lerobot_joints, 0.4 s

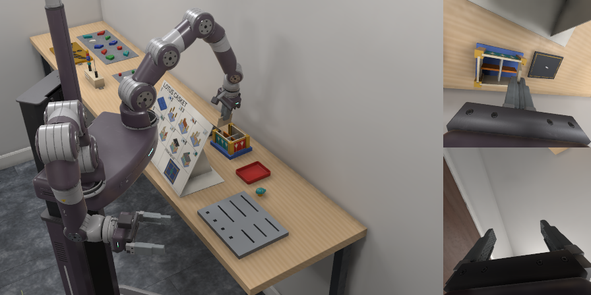R joints 62 20 47 124 -76 -89 -7, 369 -309 276, 97 24 -7, -24 97 5, 94. L joints 53 43 8 104 -32 30 31, 250 541 128, -22 14 -97, -81 53 26, 4. Torso joints 839. Base. Camera 864 -1217 1238, -28 78 -56, 95 32 -2
{"right_j1.pos": 62.1, "right_j2.pos": 20.3, "right_j3.pos": 46.9, "right_j4.pos": 123.6, "right_j5.pos": -75.8, "right_j6.pos": -88.5, "right_j7.pos": -7.3, "right_grip.pos": 100, "left_j1.pos": 53.4, "left_j2.pos": 43.3, "left_j3.pos": 7.5, "left_j4.pos": 104.2, "left_j5.pos": -31.5, "left_j6.pos": 29.8, "left_j7.pos": 31.5, "left_grip.pos": 4, "t1.pos": 839.2, "forward.pos": 0.0, "left.pos": 0.0, "turn_left.pos": 0.0}

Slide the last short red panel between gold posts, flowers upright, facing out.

{"right_j1.pos": 62.1, "right_j2.pos": 20.3, "right_j3.pos": 46.9, "right_j4.pos": 123.6, "right_j5.pos": -75.8, "right_j6.pos": -88.5, "right_j7.pos": -7.4, "right_grip.pos": 100, "left_j1.pos": 55.8, "left_j2.pos": 45.6, "left_j3.pos": 8.4, "left_j4.pos": 102.0, "left_j5.pos": -36.8, "left_j6.pos": 27.6, "left_j7.pos": 30.6, "left_grip.pos": 0, "t1.pos": 839.3, "forward.pos": 0.0, "left.pos": 0.0, "turn_left.pos": 0.0}
